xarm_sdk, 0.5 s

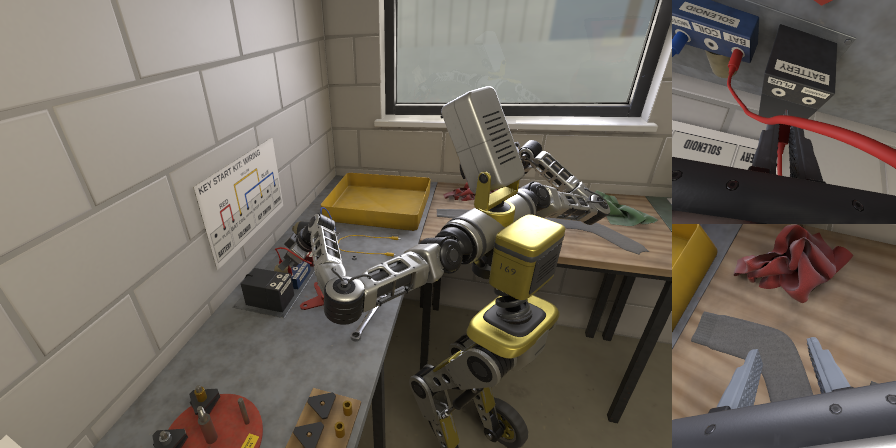R 298 -500 172, 55 -23 -80, -40 -92 0, 50. L 449 466 160, 57 37 -73, -57 82 -3, 13. Base. Camera -449 895 839, 71 -51 -49, -61 -79 -8
right.set_servo_cartesian([297.5, -500.2, 172.5, -179.8, -36.4, -23.5])
right.set_gripper_position(383)
left.set_servo_cartesian([449.2, 466.4, 159.7, -177.6, 43.0, -143.6])
left.set_gripper_position(98)
base.move(0.0, 0.0, 0.0)

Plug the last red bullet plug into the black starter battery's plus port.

right.set_servo_cartesian([297.8, -500.2, 172.4, -179.8, -36.4, -23.5])
left.set_servo_cartesian([475.9, 467.9, 135.7, -180.4, 43.0, -148.0])
left.set_gripper_position(2)
base.move(0.1, 0.0, 0.0)
